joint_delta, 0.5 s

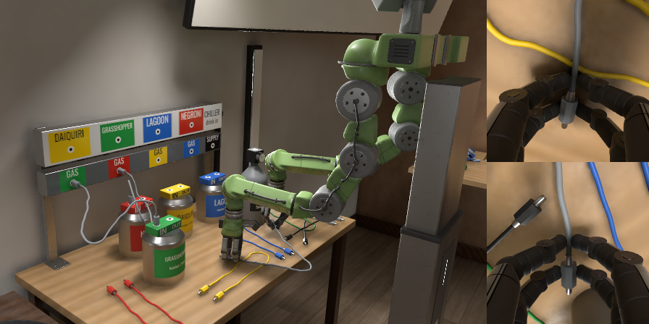R joints -32 -7 47 53 37 -114 20, 441 26 48, 0 -1 -100, 65 76 0, 3, tips 18 -8 148, 18 11 148, -18 14 147, -18 -13 146. L joints 14 -6 20 82 141 117 62, 439 288 15, 1 0 -100, -43 90 0, 4, tips 18 15 146, 18 -5 147, -18 -15 147, -18 15 147. Torso joints 787. Base. Camera -413 1390 767, 57 -77 -28, -80 -61 4

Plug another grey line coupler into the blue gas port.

R500500500500500499500497t500519490i500473486m500475488r500523489 L501500498499502495501497t500484493i500523486m500524489r500475488 B500500500
